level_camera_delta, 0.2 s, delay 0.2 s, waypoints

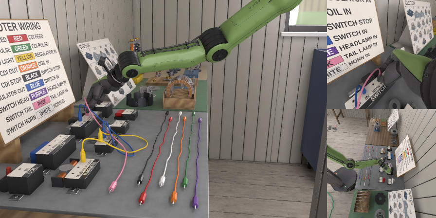R -260 288 1006, -50 83 -24, -42 1 91, 3, tips 14 34 124, 16 59 125, 7 45 63, -11 43 55. Base. Camera 358, 0 28 96, 100 0 0

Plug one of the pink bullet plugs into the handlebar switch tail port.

R500499500500500500504t501498500i499503500m500500501r500500500 B500500500
